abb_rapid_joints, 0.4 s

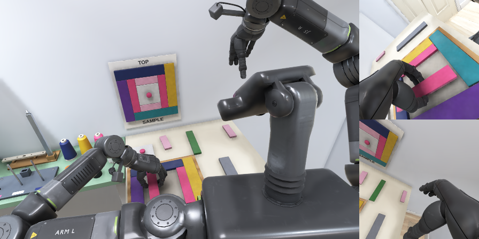R joints 145 12 -70 79 -88 112 -112, 436 -5 413, 0 0 -100, 100 0 0, 96, tips 15 -12 123, 21 106 124, 4 106 125, -13 107 122, -28 104 102. L joints 107 97 -89 131 119 -68 -50, 325 297 48, 5 1 -100, -19 98 0, 30, tips 15 -23 124, 24 -68 126, 6 -68 125, -10 -43 56, -22 -42 50. Torso joints 151. Base. Camera -176 178 640, 84 1 -55, -3 -100 -7
T_ROB_R: MoveAbsJ [145.3,12.3,-70.0,79.1,-87.9,112.1,-111.8], vmax, fine, tool0;
T_ROB_R: g_MoveTo 96.0;
T_ROB_R: Set_thumb [14.9,-12.0,123.1];
T_ROB_R: Set_index [21.1,105.6,124.2];
T_ROB_R: Set_middle [3.9,106.3,125.3];
T_ROB_R: Set_ring [-12.6,106.7,121.6];
T_ROB_R: Set_little [-28.2,104.4,102.2];
T_ROB_L: MoveAbsJ [107.0,97.1,-88.6,131.0,119.1,-67.6,-50.0], vmax, fine, tool0;
T_ROB_L: g_MoveTo 29.8;
T_ROB_L: Set_thumb [15.3,-23.3,124.3];
T_ROB_L: Set_index [23.5,-68.1,125.6];
T_ROB_L: Set_middle [6.3,-68.1,125.1];
T_ROB_L: Set_ring [-9.8,-43.5,55.5];
T_ROB_L: Set_little [-22.0,-42.1,50.4];
Set_torso [151.5];
Set_base [0.0,0.0,0.0];

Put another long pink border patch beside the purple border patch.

T_ROB_L: MoveAbsJ [106.6,97.6,-89.0,131.2,119.3,-67.6,-51.0], vmax, fine, tool0;
T_ROB_L: g_MoveTo 14.9;
T_ROB_L: Set_thumb [16.6,-35.1,122.2];
T_ROB_L: Set_index [23.2,-61.9,124.4];
T_ROB_L: Set_middle [6.0,-63.3,123.3];
T_ROB_L: Set_ring [-10.0,-42.8,55.7];
T_ROB_L: Set_little [-21.5,-41.7,50.8];
Set_base [0.1,0.0,0.0];
